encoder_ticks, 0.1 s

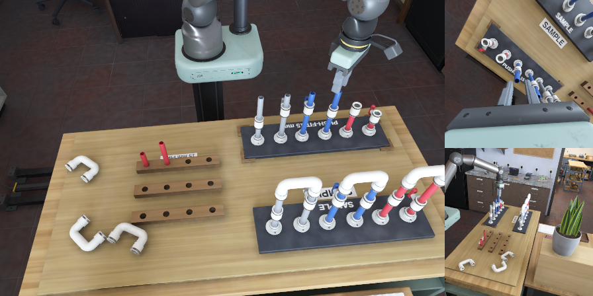R joints -44 26 -8 84 4 70 -10, 474 341 229, 0 0 -100, 71 -70 0, 25. Torso joints 527. Base. Camera 1077 13 803, -60 2 -80, 8 100 -4
1552,2347,1962,3006,2089,2842,1938,25,527,0,0,2048

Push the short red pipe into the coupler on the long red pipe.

1578,2311,1957,3008,2085,2877,1909,30,527,0,0,2048
